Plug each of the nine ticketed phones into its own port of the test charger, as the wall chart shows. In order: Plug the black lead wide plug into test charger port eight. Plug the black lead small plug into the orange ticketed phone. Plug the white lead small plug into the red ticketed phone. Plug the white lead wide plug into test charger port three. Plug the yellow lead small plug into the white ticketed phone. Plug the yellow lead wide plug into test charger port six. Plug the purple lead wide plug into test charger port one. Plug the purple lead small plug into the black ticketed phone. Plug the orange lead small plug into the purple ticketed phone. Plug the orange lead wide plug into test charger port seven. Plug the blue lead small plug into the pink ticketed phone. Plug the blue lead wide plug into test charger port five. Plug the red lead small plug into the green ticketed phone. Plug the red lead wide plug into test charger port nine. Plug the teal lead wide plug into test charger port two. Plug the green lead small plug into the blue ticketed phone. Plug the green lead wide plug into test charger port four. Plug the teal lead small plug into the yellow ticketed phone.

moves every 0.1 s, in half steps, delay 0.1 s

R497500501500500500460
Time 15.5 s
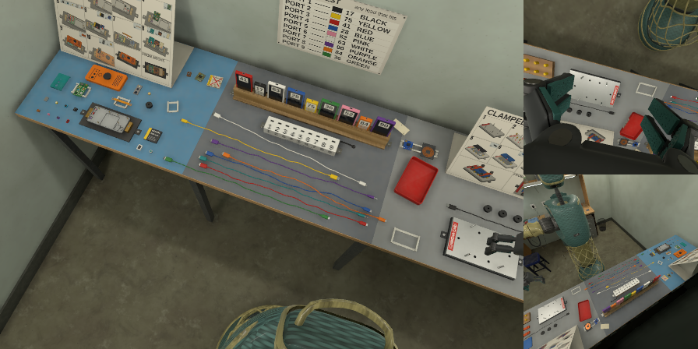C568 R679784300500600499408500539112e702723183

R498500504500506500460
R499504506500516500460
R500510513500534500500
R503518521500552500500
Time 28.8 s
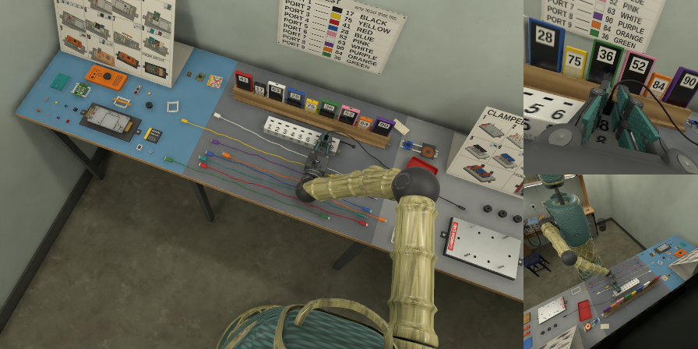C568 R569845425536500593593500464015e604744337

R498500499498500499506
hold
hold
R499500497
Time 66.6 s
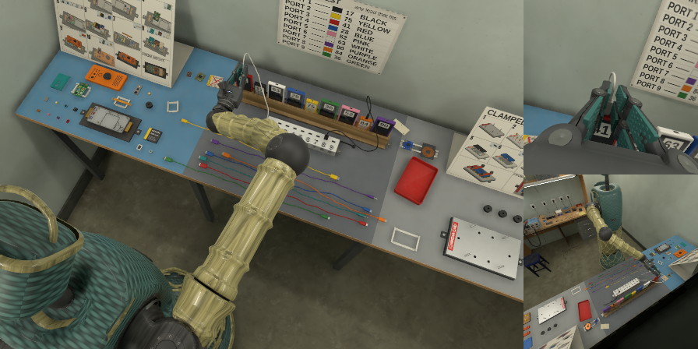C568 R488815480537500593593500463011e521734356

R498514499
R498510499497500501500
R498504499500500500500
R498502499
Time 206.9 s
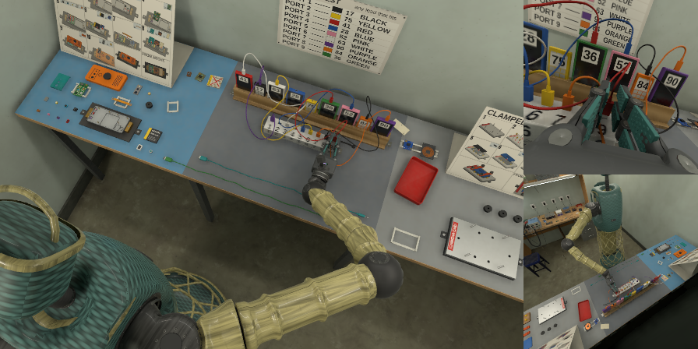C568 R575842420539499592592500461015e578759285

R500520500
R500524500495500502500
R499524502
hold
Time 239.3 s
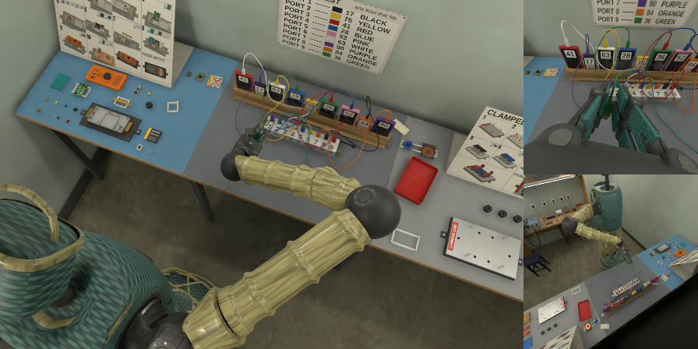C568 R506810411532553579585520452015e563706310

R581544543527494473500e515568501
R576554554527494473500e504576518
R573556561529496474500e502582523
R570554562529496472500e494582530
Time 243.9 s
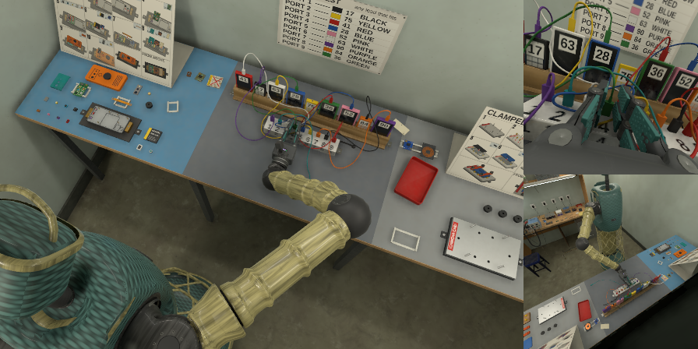C568 R538844436537500593593500463023e560751321

hold
R497502496
R496502491
R492498480
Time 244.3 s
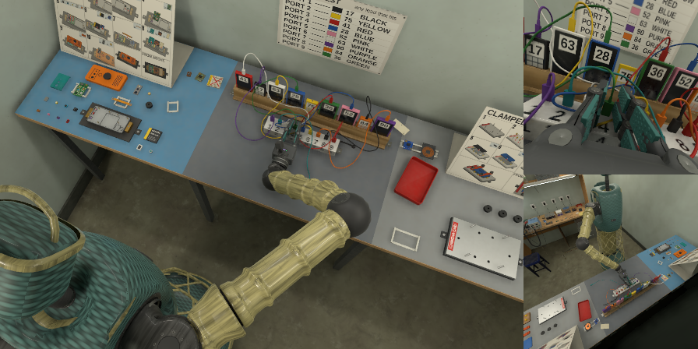C568 R538844435537500593593500463020e560750321

R487494464
R482488451492500498500
R478484442483500494500
R478478440473498487500
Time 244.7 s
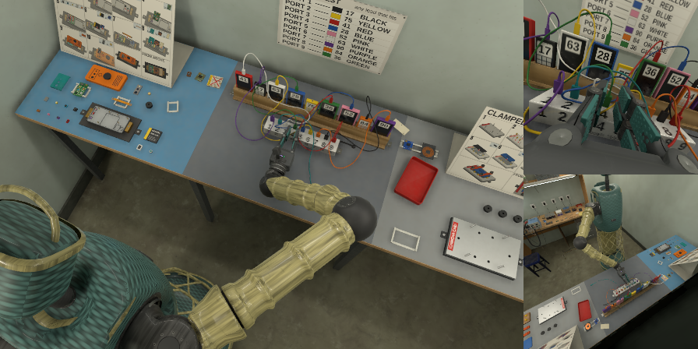C568 R535842427537503593593497463021e563748318

R481478439462496481500
R494478437456494480500e506398483
R511482438453492481500e499390484
R534484441453490481500e499384475
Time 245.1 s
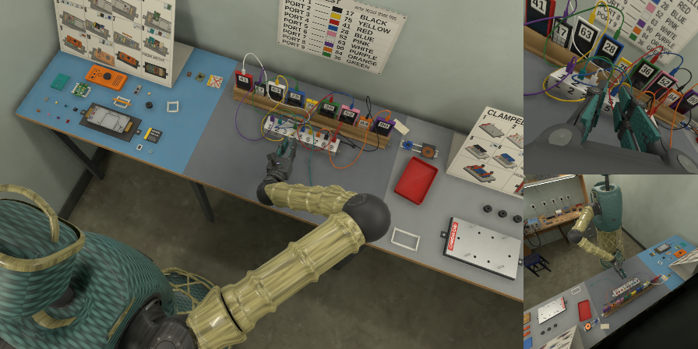C568 R533838413536525590592475471021e566730314

R553488444453486481500e495384470
R565490445454484484500e487384471
R569492447454484484500
R572490446454482484540
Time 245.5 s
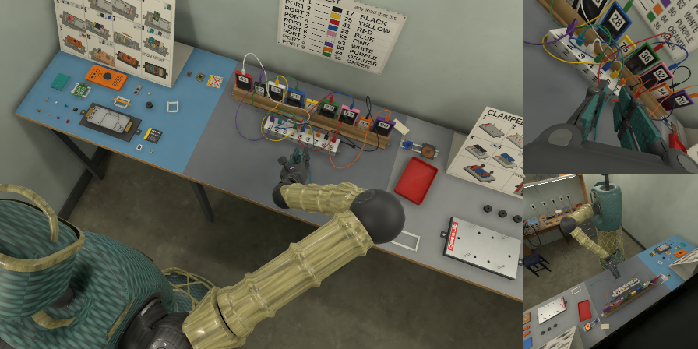C568 R545836400531549581589456492021e565706308

R572488444453478486540
R572488444453476488538e452400498
R574488445454476488500e446410509
R572490446456474489500e451426509
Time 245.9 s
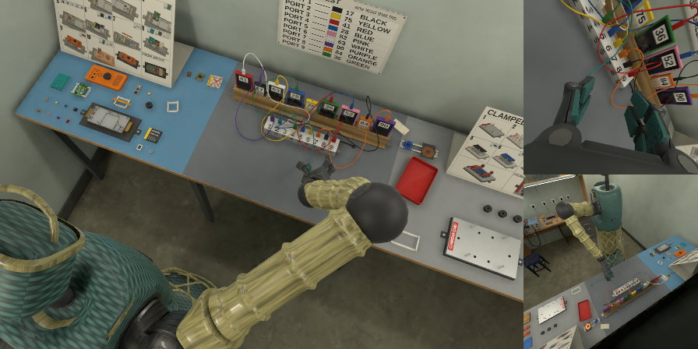C568 R558834390525568568584449520062e558685303

R572488446457472492500
R572490444456472494500
R570492445458470495500
R563500446459468497500
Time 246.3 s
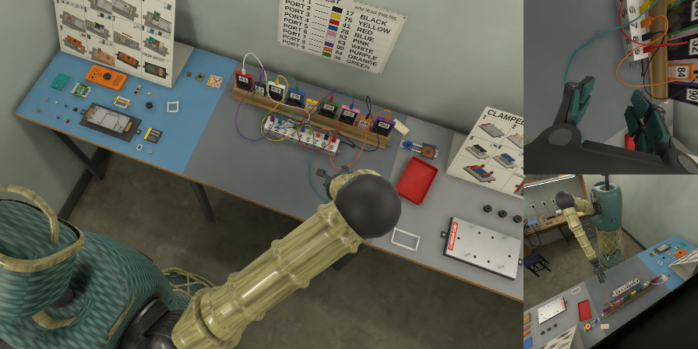C568 R574832378518586549573455552062e551673303

R557510444461468498500
R549520442462466501500
R542530443462466504500
R537532445466468505500
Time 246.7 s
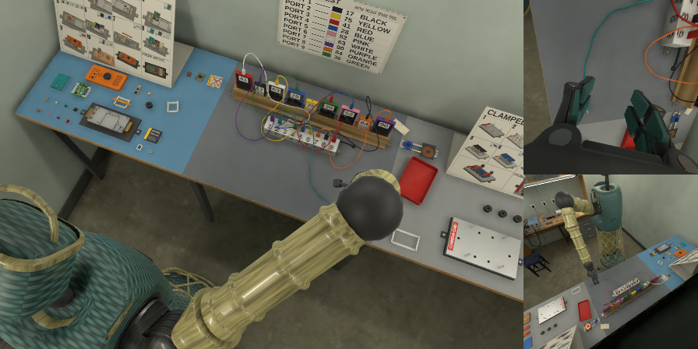C568 R588836364508597523553477582062e552673302

R532530449468468506500e526538497
R528524458475474505500
R519516471483484503500
R508508484490492502500
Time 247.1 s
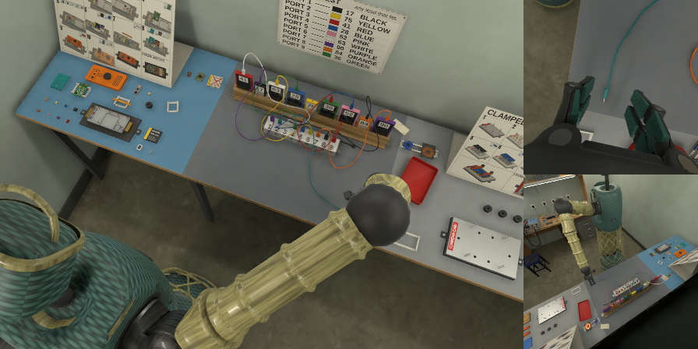C568 R595842354501600503535497594062e557681301

R501502494
hold
R499498502500500500500
hold
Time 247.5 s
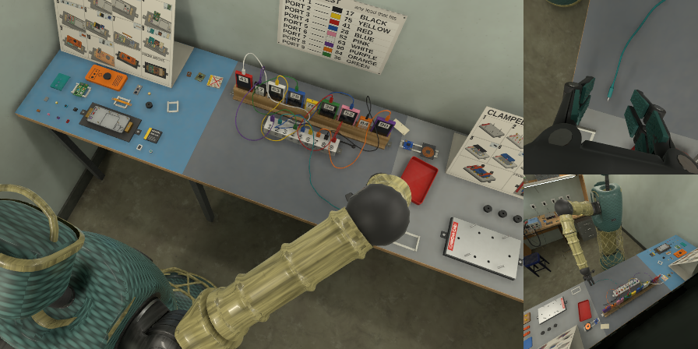C568 R595843352500600500533500595062e558682301

R499504502500500500460
R496512503500500500460
R496524503500500500460
R498536504500500500471
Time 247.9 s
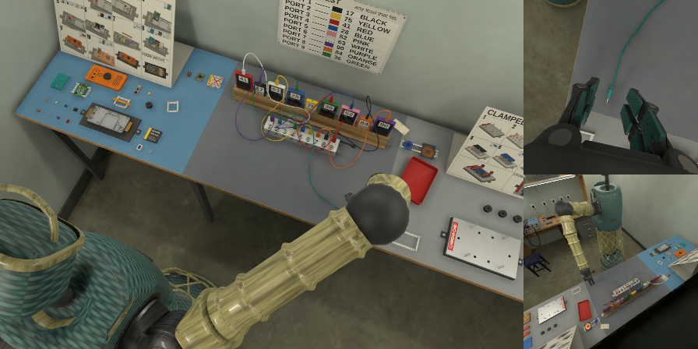C568 R595845353500600500532500595036e558683302

R498542504
R498540504
R499538502
R499532502
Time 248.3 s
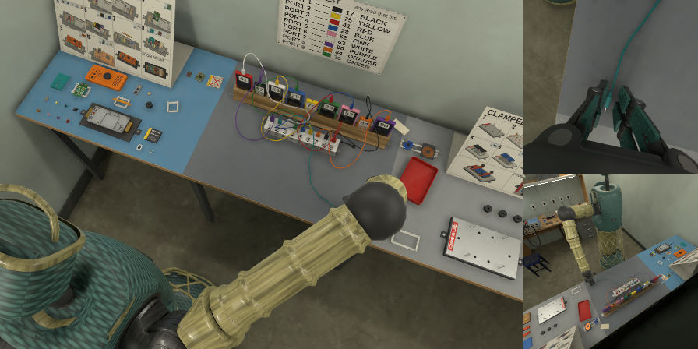C568 R595854353500600500532500595019e559690306

R497524501
R497514501
R498506499
R498506499500498500500
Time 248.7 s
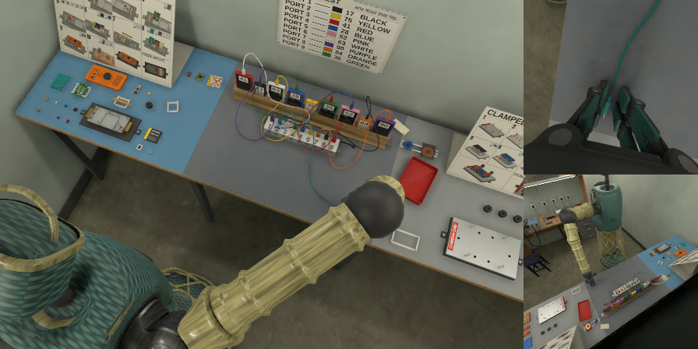C568 R595858354500600500533500595019e560694308

hold
hold
R498506499500500500490
R498504499500500500490
R498504499500500500491
